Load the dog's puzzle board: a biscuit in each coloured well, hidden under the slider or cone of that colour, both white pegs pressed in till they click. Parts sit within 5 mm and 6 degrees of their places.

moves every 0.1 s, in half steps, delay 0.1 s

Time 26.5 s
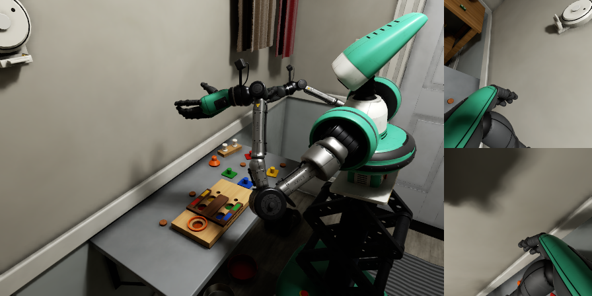C530 R549625592428503430437539567096t515488623i521606624m504606625r487607622l472604602e676644586 L478578468428503570565465568096t515512623i521394624m504394625r487393622l472396602e535639407

hold
Rm500498500
Ri498500500m500481499r500489501l500498501
Ri496500500m500456485r500458494l502476507
Ri495500500m502445462r502437467l506446496
Rm502459456r503449447l507439468
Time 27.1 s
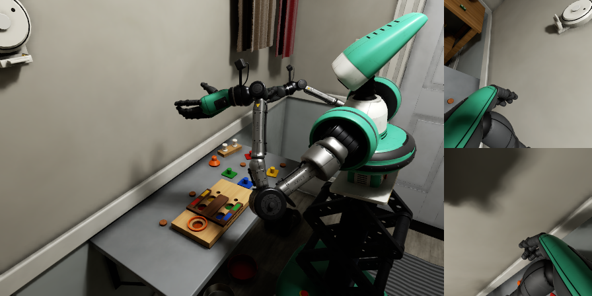C530 R549625592428503430437539567086t515488623i518605624m504572617r487577620l473589608e676645586 L478578468428503570565465568096t515512623i521394624m504394625r487393622l472396602e535639407

Ri498500500m502482469r502477457l505461455
Rl501490465
Rm500499494r500500496l500501484
Rm500500495r500500498
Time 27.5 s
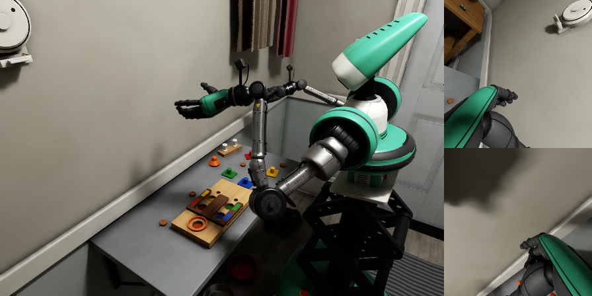C530 R549625592428503430437539567071t515488623i516605624m506543579r490539571l479538566e676644586 L478578468428503570565465568096t515512623i521394624m504394625r487393622l472396602e535639407

Rr500501496l501500497 B500502500
Rm500500499r500500498 B499506499
Rr500500498 B497511499
R499498496r500500498 B495517499
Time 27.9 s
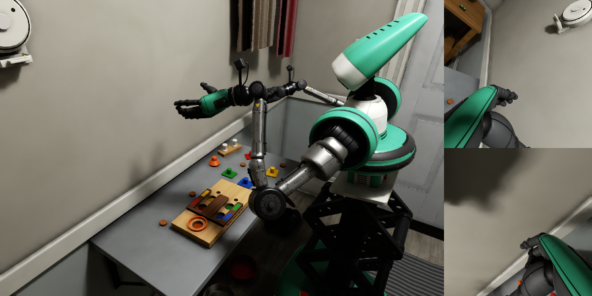C530 R549625591428503430437539567072t515488623i515605624m506543574r490540568l479539560e676644585 L477578467429503570565466568096t515512623i521394624m504394625r487393622l472396602e534639406

B494524498
B494529497
B493534497
B491539497
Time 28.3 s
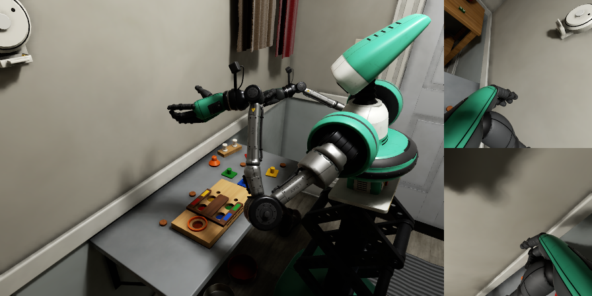C530 R545625581428503431437539567072t515488623i515605624m506543575r490540566l479539560e673644576 L473578457429503570565465567096t515512623i521394624m504394625r487393622l472396602e530639398

B490543496
B489547496
B488550496
B488553495
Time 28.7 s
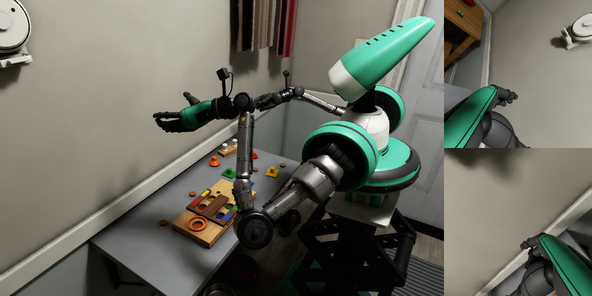C530 R539625565427503432438539568072t515488623i515605624m506543575r490540566l479539560e666644559 L465578442430503571566465567096t515512623i521394624m504394625r487393622l472396602e522639382

B488555495
B487556495
B487556495
B487557495
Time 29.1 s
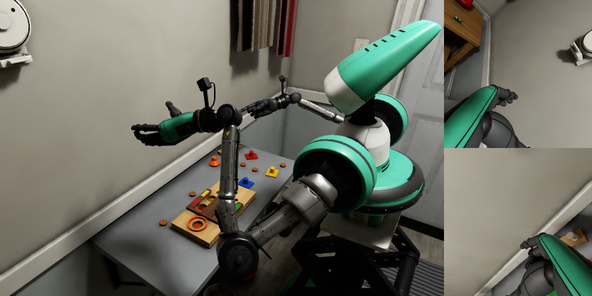C530 R530625544426503433439539569072t515488623i515605624m506543575r490540566l479539560e658644537 L454578422431503572567465566096t515512623i521394624m504394625r487393622l472396602e511639362

B487557495
B487555495
B488553496
B488551496
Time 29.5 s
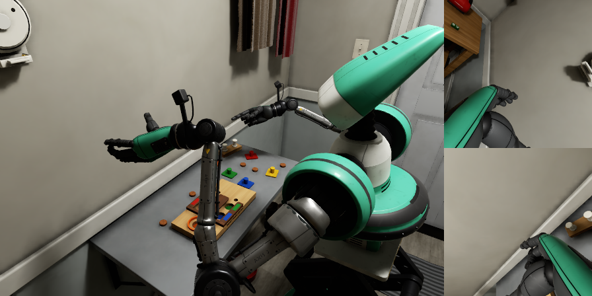C530 R522625523425504434440539570072t515488623i515605624m506543575r490540566l479539560e649644514 L444578402432503573568465565096t515512623i521394624m504394625r487393622l472396602e500639341

B489548496
B490544496
L501498501 B491539496
B492535497
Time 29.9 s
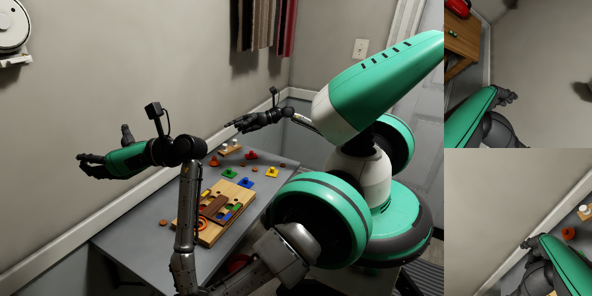C530 R514625506424504435441539571072t515488623i515605624m506543575r490540566l479539560e641644495 L435578386433503574569465564096t515512623i521394624m504394625r487393622l472396602e490639324

B493530498
B494525498
B496519498
B497513499
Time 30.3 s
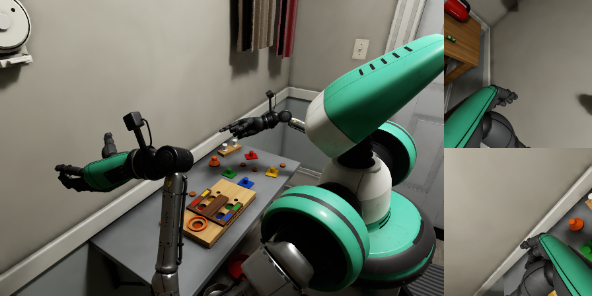C530 R509625495424504435441539571072t515488623i515605624m506543575r490540566l479539560e636644482 L429578376433503574569465563096t515512623i521394624m504394625r487393622l472396602e483639313

B498507499
hold
hold
hold
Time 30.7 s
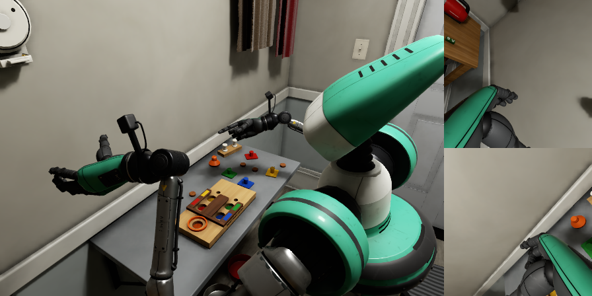C530 R509625493424503435442539571072t515488623i515605624m506543575r490540566l479539560e635644479 L428578374434503575569465563096t515512623i521394624m504394625r487393622l472396602e481639309

hold
hold
hold
hold
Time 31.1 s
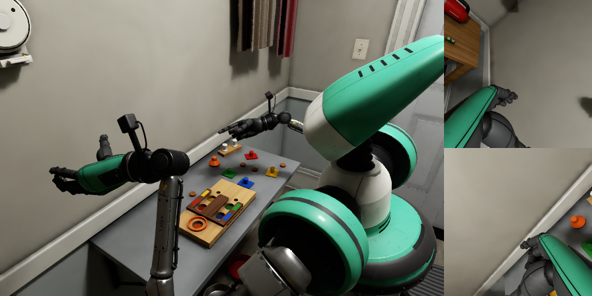C530 R509625493424504435442539571072t515488623i515605624m506543575r490540566l479539560e635644479 L428578374433503575569465563096t515512623i521394624m504394625r487393622l472396602e481639309

hold
R493510498505502493500t500505501i500495501
R485522495510504488500t500511501i500490501
R476534492515504481500t500512501i500488501
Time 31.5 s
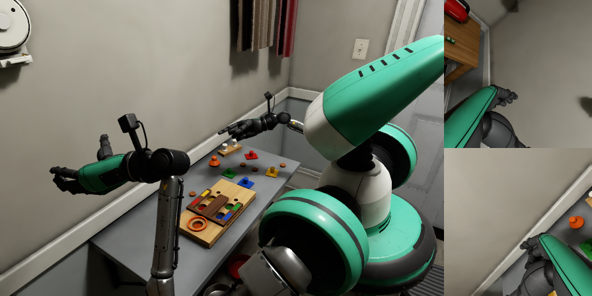C530 R508626493423507436443539573067t515491624i516602625m506543575r490540566l479539560e634644479 L429578374433503575569465563096t515512623i521394624m504394625r487393622l472396602e481639310

R472544490518506475500t500513500i500487500
R468548491521508473500t500512500i500487500
R467550490523508471500t500513500i500487500
R465550488524508470500t500513500i500487500
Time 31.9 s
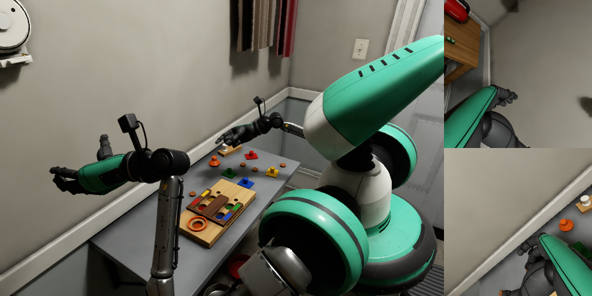C530 R502635491424526441452538579045t515505624i516587625m506543575r490540566l479539560e630642482 L428578374433503575569465563096t515512623i521394624m504394625r487393622l472396602e481639310

R465550488523508471500t500511500i500495500
R465550488524508473500t500503500i500495500
R464550487523508471500t500502500
R464550487523508471500t500502500
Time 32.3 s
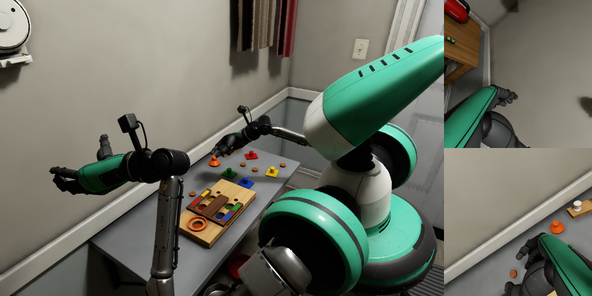C530 R494649489430554453465532588027t515518624i516576625m506543575r490540566l479539560e619643484 L428578374433503575569465563096t515512623i521394624m504394625r487393622l472396602e481639310

R464552487523508471500t500507499i500493499m500500499l500500499
R462552485523508471500t500501500i499499500m500501500l500500499
R462552485523508471500t500507499i500494499m500500499
R462552485524508470500t500498501i500502501m500500501l500500501
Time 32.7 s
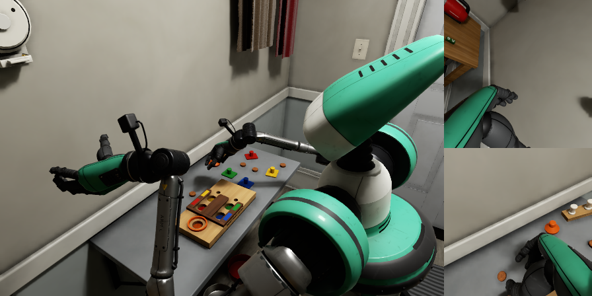C530 R487661487441574467476523594021t515521624i515572625m506543574r490540566l479539559e605644483 L428578374433503575569465563096t515512623i521394624m504394625r487393622l472396602e481639310

R462552485523508471500
R461552484523506471500e426488484
R462554485523506471500t500499500e424472488
R464552487522508474500e426462487
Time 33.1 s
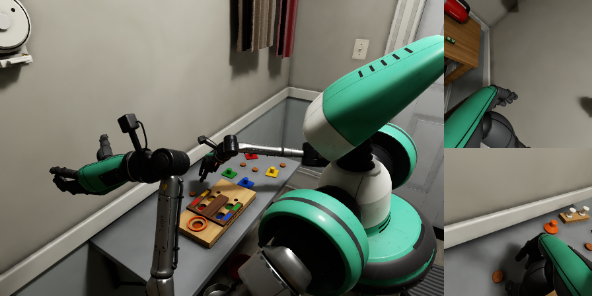C530 R479673484458589483484511598023t515520625i516573626m506543575r490540566l478539560e590643480 L428578374433503575569465563096t515512623i521394624m504394625r487393622l472396602e481639310

R467546490521508476500e429460484
R475536490515504481500e441470480
R483526494509504486500e460482483
R492510497505502493500
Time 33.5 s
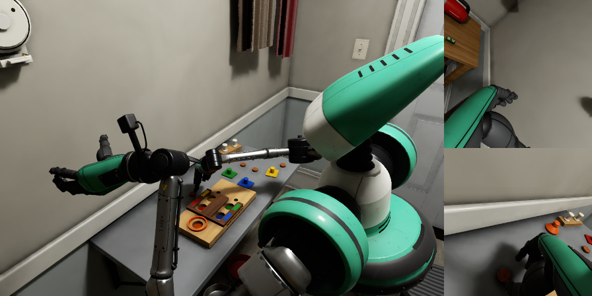C530 R474682483471596496489501599023t515520625i516573626m506543575r490540566l478539560e575636476 L428578374433503575569465563096t515512623i521394624m504394625r487393622l472396602e481639309

R499504499
hold
hold
hold
R497502497
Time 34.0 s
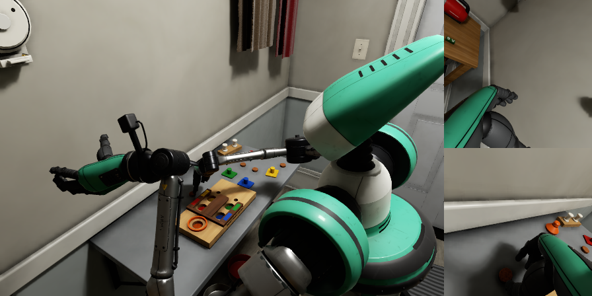C530 R473683483474597498490499599023t515520625i516573626m506543575r490540566l478539560e572634475 L428578374433503575569465563096t515512623i521394624m504394625r487393622l472396602e481639310

R494506497e493494498
R493510495e492490500
R493508498e492488500
R494510497500498500500e493492498
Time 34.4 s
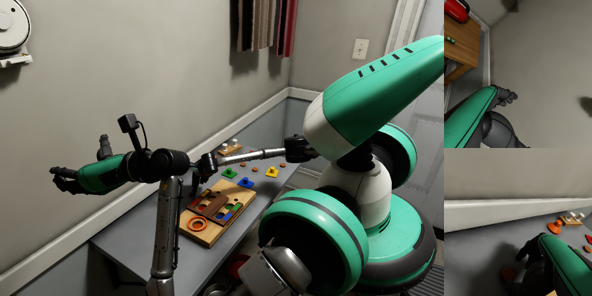C530 R472685482474597498489499599023t515520625i516573626m506543575r490540566l478539560e571633475 L428578374433503575569465563096t515512623i521394624m504394625r487393622l472396602e481639310

R494506497e493492498
R497510497e493492498
R499510499e494492500
R499510499e494492500
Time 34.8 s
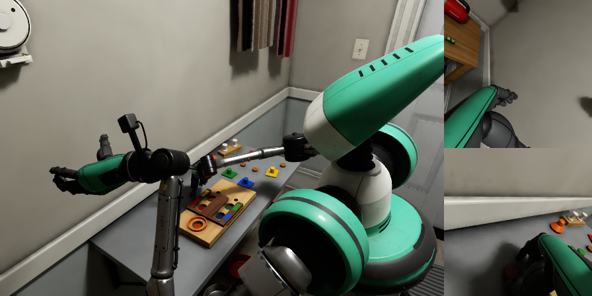C530 R471687481474597498489499599023t515520625i516573626m506543575r490540566l478539560e570632474 L428578374433503575569465563096t515512623i521394624m504394625r487393622l472396602e481639309

R499510499e496492501
R500510500e496492501
R500510500e496492501
R500508500e497494500
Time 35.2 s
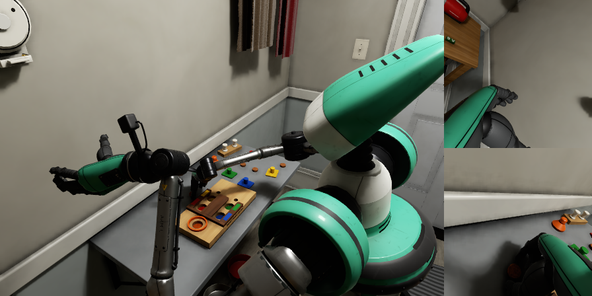C530 R470689481474597498489499599023t515520625i516573626m506543575r490540566l478539560e569630474 L428578374434503575569465563096t515512623i521394624m504394625r487393622l472396602e481639309

R501500499e501504499
hold
hold
hold
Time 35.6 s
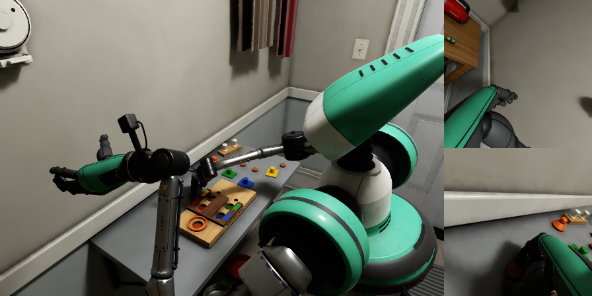C530 R470689481474597498489499599023t515520625i516573626m506543575r490540566l478539560e569630474 L428578374433503575569465563096t515512623i521394624m504394625r487393622l472396602e481639309

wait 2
Rt500506500i500494500
hold
Rt500506500i500494500
Rt500505500i500493500
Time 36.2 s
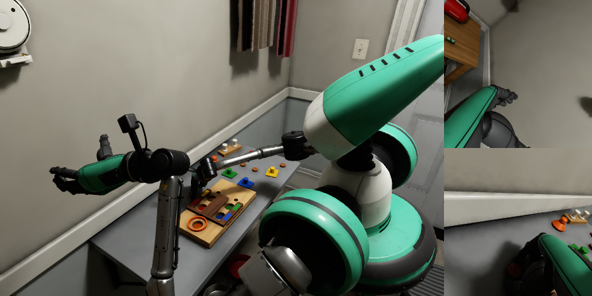C530 R470689481474597498489499599016t515525625i516568626m506543575r490540566l478539560e569630474 L428578374433503575569465563096t515512623i521394624m504394625r487393622l472396602e481639309

Rt500505500i500494500
Rt500502499i500497499
Rt500506498i500494498m500500499l500500499
Rt500511497i501490497m500500497r500500497l501500497
Rt500513497i501488497
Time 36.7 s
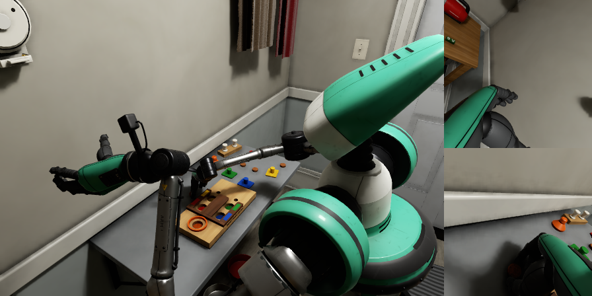C530 R470689481474597498489499599014t515526625i515565626m506543575r490540566l478539560e569630474 L428578374433503575569465563096t515512623i521394624m504394625r487393622l472396602e481639309

Rm500500497r500500497l501501497
R500492500t500509498i501492498m500500497r500500497l501500497
R500478500t500506499i501495499m500500497l500500498
R500466500m500500497r500501497l500500498
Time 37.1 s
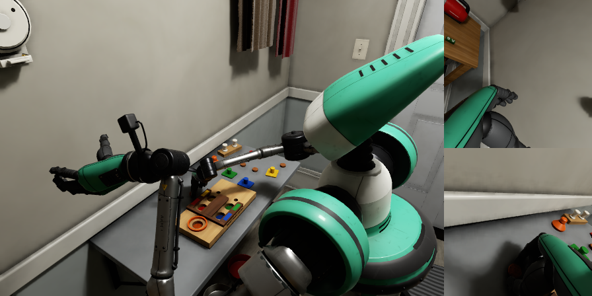C530 R470689481474597498489499599012t515527624i515564626m506544571r490540562l479540556e569630475 L428578374433503575569465563096t515512623i521394624m504394625r487393622l472396602e481639309

R500462500m500500497
R500470500l500501499
hold
hold
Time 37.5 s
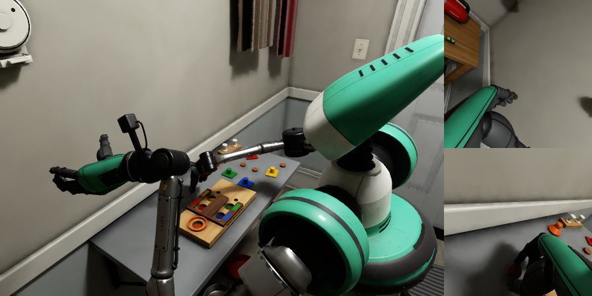C530 R470682481474597498489499599013t515526624i515565626m506544567r490541559l479540554e569627476 L428578374433503575569465563096t515512623i521394624m504394625r487393622l472396602e481639309

hold
R508486488500506500500
R516470470500514500500
R524460446500522500500i501494498r500501500e486484497
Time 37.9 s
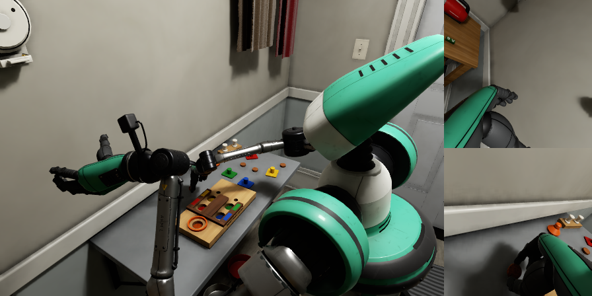C530 R471681480474597498490499600013t515526624i515565626m506544567r490541559l478540554e569626476 L428578374433503575569465563096t515512623i521394624m504394625r487393622l472396602e481639309

R532464428500528500500t501508498i501492498m500501499e478468493
R538480417500532500500t501509498i501491498m500501498r500501499l500501499e469458487
R540496413500532500500t501511497i501490497m500501498r500501498l500501498e466458480
R536518424499526499500i501489497m500500498e467476476
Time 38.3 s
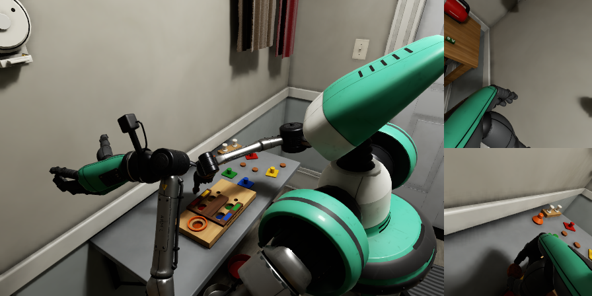C530 R477674467473596503509499600013t515527624i515565626m506544566r490541559l478541554e565621475 L428578374433503575569465563096t515512623i521394624m504394625r487393622l472396602e481639310

R528530442500520497500t501512497i502488496m500500498r500501498
R516534467500512497500l500500499
R506532486499506499500t501510498i502490497
R501518499t500506499i500494499
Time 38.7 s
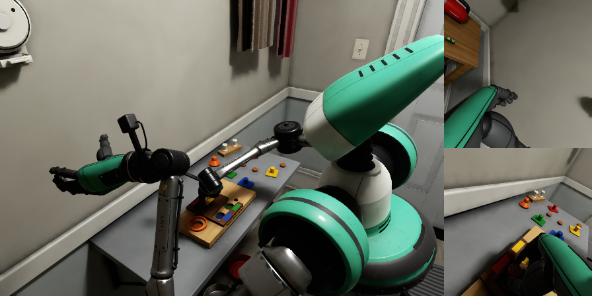C530 R483679455474596508524499597013t515527624i516564625m506545564r490543557l478542552e560619470 L428578374433503575569465563096t515512623i521394624m504394625r487393622l472396602e481639309

R500506500i500495499m500500501r500500501l501500501
Rm500500502r500499502l501499502
Rt501506499m500500503
hold
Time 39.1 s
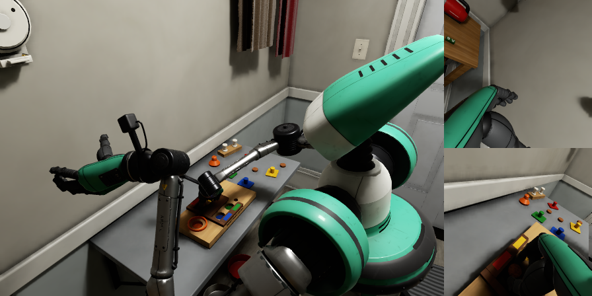C530 R483682454475596507525499597013t515527624i515565626m506545564r490542557l478541552e560621470 L428578374433503575569465563096t515512623i521394624m504394625r487393622l472396602e481639310

R500498497
R499498496
hold
R499500499
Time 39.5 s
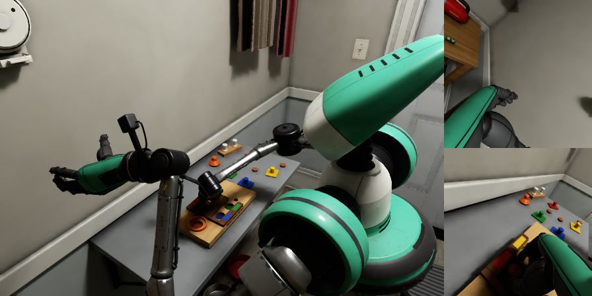C530 R483681454475597507525499597013t515527624i515565626m506544566r490542558l479540553e560621469 L428578374433503575569465563096t515512623i521394624m504394625r487393622l472396602e481639309

hold
hold
Rt500504499i501495499r500500501l500500501
Rt500501500i500498500r500500501l500500501
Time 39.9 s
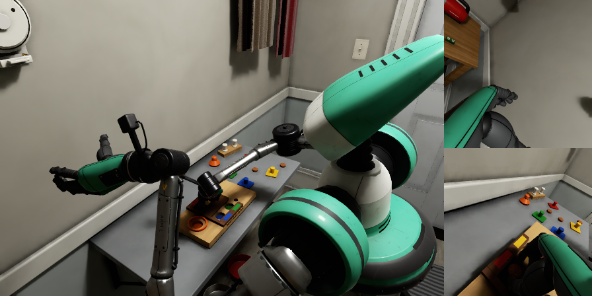C530 R483682454475597507525499597013t515527624i515565626m506544566r490542558l479540553e559621469 L428578374433503575569465563096t515512623i521394624m504394625r487393622l472396602e481639309

Rt500499500i500501500r500500499l500500499
Rt500499500i500501500r500500499l500500499
Rt500498500i500501500
Rt500499500
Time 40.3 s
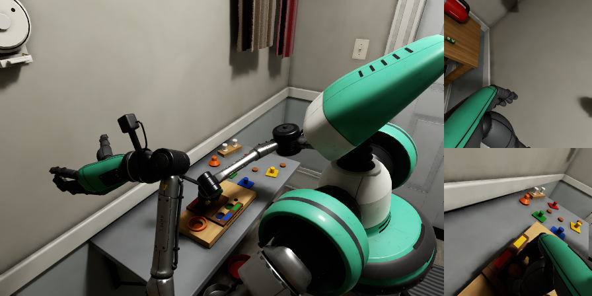C530 R483681454475597507525499597015t515525625i515567626m506545566r490542558l478540553e559621469 L428578374433503575569465563096t515512623i521394624m504394625r487393622l472396602e481639309

Rt500498500i500502500
Rt500496500i500504500
hold
hold
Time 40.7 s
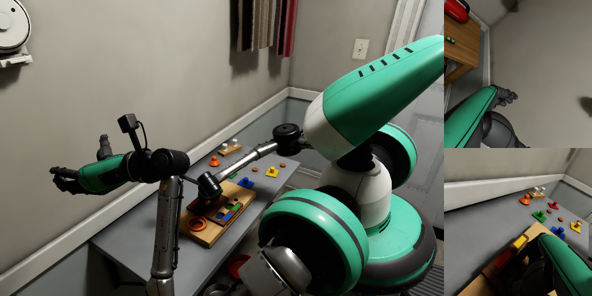C530 R483682454475597507525499597019t515523624i515570626m506545566r490542558l478540553e559621469 L428578374433503575569465563096t515512623i521394624m504394625r487393622l472396602e481639309

hold
Rt501497500
R499496499t501496500i500502499m500500501r500500501l500500501
R494480497500496500500t500494500i500503499m500499504r500498503
R483466494500490503500t500493500m500499505r500498503l500500502
R465466486500480503500i500501500m500499505r500498503
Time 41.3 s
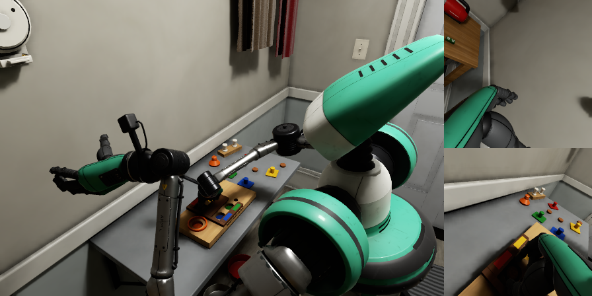C530 R482680454475597507524499597021t515522624i515572625m506544568r490541559l478540554e559620469 L428578374434503575569465563096t515512623i521394624m504394625r487393622l472396602e481639310

R451478479500472503500t500499500m500500504r500500502l501498503
R442486477500466506500t500503500r500500502l501498503
R439492477500464506500r500500502l501499503
R439498477500464506500m500500501r500500502
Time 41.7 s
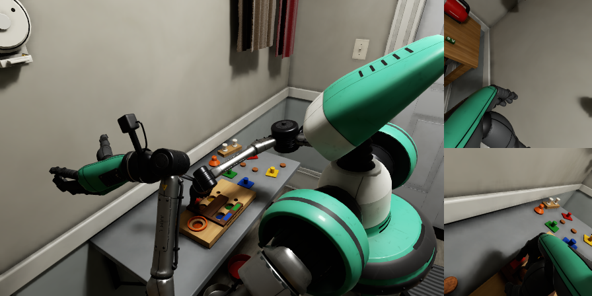C530 R473675450472596502505500600026t515518624i515574625m506543573r491540563l479539557e557616467 L428578374433503575569465563096t515512623i521394624m504394625r487393622l472396602e481639309

R439504477500464506500t500501500l500500502
R442514477500464506500r500501502
R444522480500464506500l500500501
R451530482500466506500
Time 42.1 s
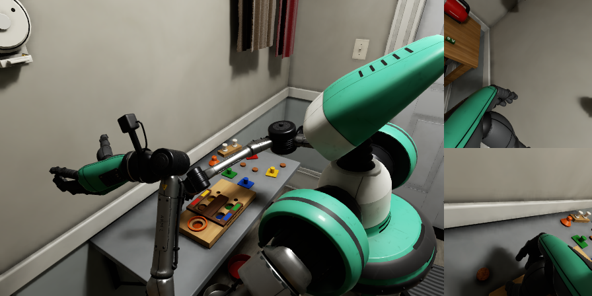C530 R460676444469595494479500598024t515520624i515574625m506543574r491540565l479539559e554616463 L428578374433503575569465563096t515512623i521394624m504394625r487393622l472396602e481639309

R460534485500470506500
R471530489500476506500
R480522493500482506500
R490512498
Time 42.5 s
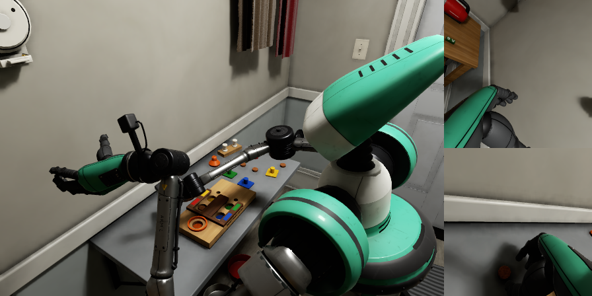C530 R451682441469594487458499591024t515520624i515574625m506543574r491540566l479539559e552619460 L428578374433503575569465563096t515512623i521394624m504394625r487393622l472396602e481639309

hold
R500500500
hold
R500500500
R499504499
R494506497e498516491
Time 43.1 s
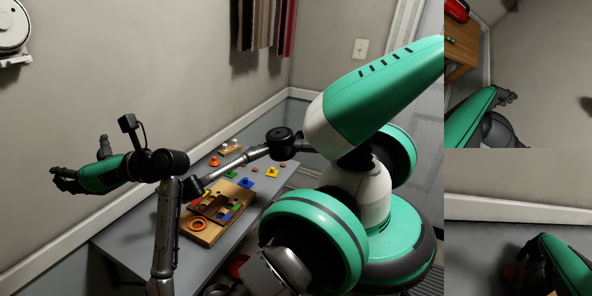C530 R449684440468593485455499589024t515520624i515574625m506543574r491540566l479539559e552620460 L428578374433503575569465563096t515512623i521394624m504394625r487393622l472396602e481639309

R492508497e499522490
R494508497e499520490
R496510498e499514490
R497510500
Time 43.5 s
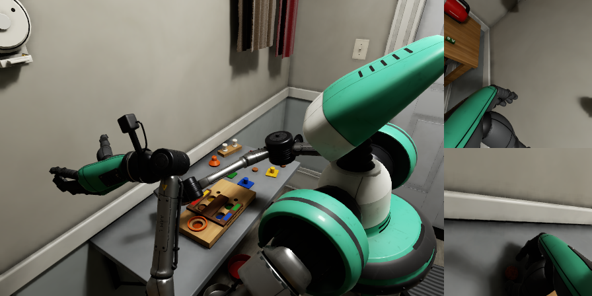C530 R448686440468594485455499589024t515520624i515574625m506543574r491540566l479539559e552623458 L428578374433503575569465563096t515512623i521394624m504394625r487393622l472396602e481639310

R499512499
R500510500
R500510500
R500510500
